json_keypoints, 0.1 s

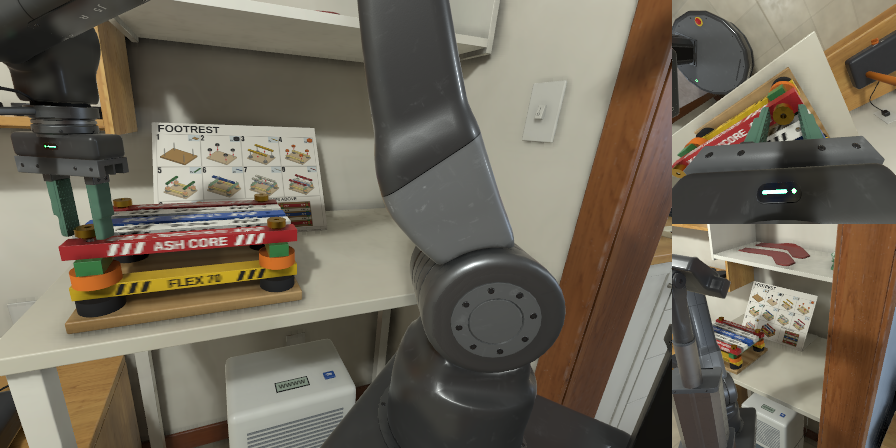R 512 178 138, 0 0 -100, 89 45 0, 40. Base. Camera 12 324 286, 54 -79 -30, -82 -58 4
{"arm": {"points": [511.8, 178.5, 258.3, 485.0, 164.5, 138.4, 538.4, 191.7, 138.3]}, "base": [0.0, 0.0, 0.000]}

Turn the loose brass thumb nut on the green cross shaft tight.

{"arm": {"points": [511.7, 178.7, 258.0, 494.1, 153.6, 138.1, 529.3, 202.8, 137.9]}, "base": [0.0, 0.2, 0.000]}
